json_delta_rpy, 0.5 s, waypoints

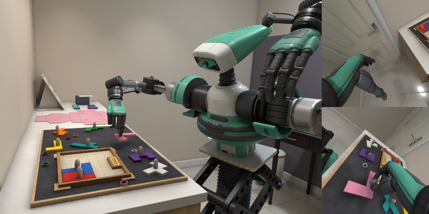R 414 -275 81, 0 0 -100, 38 93 0, 3, tips 15 33 124, 16 58 125, 6 44 68, -10 40 61, -21 40 55. L 402 348 308, 0 0 -100, -100 0 0, 96, tips 15 12 123, 21 -106 124, 4 -106 125, -13 -107 122, -28 -104 102. Base. Camera 902 573 348, -63 -76 -16, -77 63 4

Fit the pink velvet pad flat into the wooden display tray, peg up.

{"right": {"position": {"x": 53.5, "y": 16.5, "z": 24.9}, "rotation": {"roll": -0.1, "pitch": 0.0, "yaw": -43.4}, "grip": 0.00, "thumb": {"thumb_x": 1.2, "thumb_y": 11.3, "thumb_z": -3.3}, "index": {"index_x": 1.5, "index_y": -10.6, "index_z": -3.8}, "middle": {"middle_x": 0.0, "middle_y": 0.1, "middle_z": -4.1}, "ring": {"ring_x": 0.0, "ring_y": 0.5, "ring_z": -2.7}, "little": {"little_x": -0.2, "little_y": 1.1, "little_z": -2.9}}, "left": {"position": {"x": 0.1, "y": 0.1, "z": -0.1}}, "base": {"forward": -0.1, "left": 0.0, "turn_left": 0.0}}
